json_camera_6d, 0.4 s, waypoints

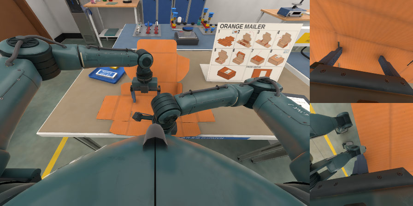R 26 143 429, 0 62 78, 3 -78 62, 0. L -44 -15 551, 0 74 67, 100 1 -1, 110. Base. Head 0 52. Camera 1241, 0 -62 -79
{"right": {"position": [0.026, 0.143, 0.429], "rotation": [-0.999, -0.028, 0.021, 0.035, -0.781, 0.623], "gripper": 0.000}, "left": {"position": [-0.044, -0.015, 0.551], "rotation": [0.019, -0.672, 0.740, 1.000, 0.014, -0.013], "gripper": 0.110}, "base": [0.000, 0.000, 0.000], "head": [0.002, 0.907]}

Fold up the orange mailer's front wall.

{"right": {"position": [0.026, 0.109, 0.413], "rotation": [-0.997, -0.070, -0.030, 0.036, -0.783, 0.621], "gripper": 0.000}, "left": {"position": [-0.045, -0.010, 0.556], "rotation": [0.026, -0.670, 0.742, 1.000, 0.012, -0.023], "gripper": 0.110}, "base": [0.000, 0.000, 0.000], "head": [0.002, 0.907]}
